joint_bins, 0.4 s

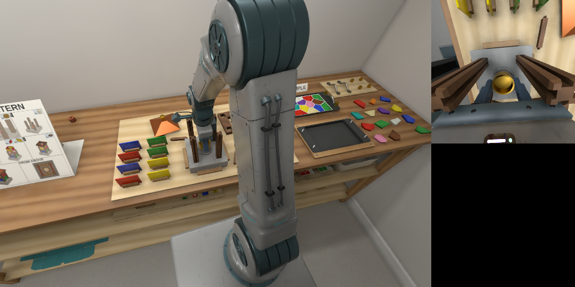R joints -5 18 1 124 0 38 -81, 456 36 97, 0 0 -100, 100 -6 0, 47. Torso joints 527. Camera -4 129 682, 60 -18 -78, -29 -96 0

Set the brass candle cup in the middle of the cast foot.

128 129 128 129 128 126 128 82 128
